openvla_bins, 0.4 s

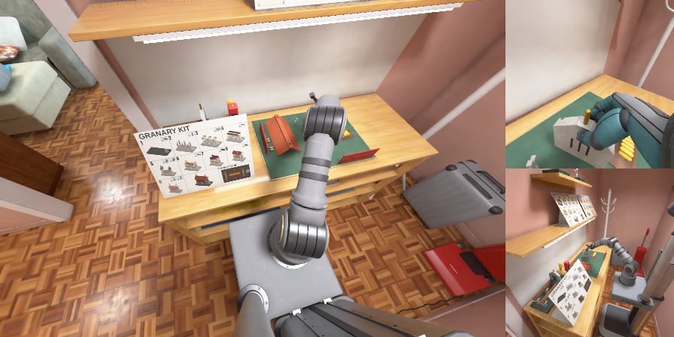R 327 -287 860, -27 2 96, 88 -40 25, 13, tips 12 26 104, 18 52 105, 4 53 105. Base. Head -15 58. Camera 715, 0 -53 -85

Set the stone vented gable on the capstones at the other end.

118 110 61 128 125 123 0 128 128 128 128 128 128 128 128 128 128 128 128 128 128
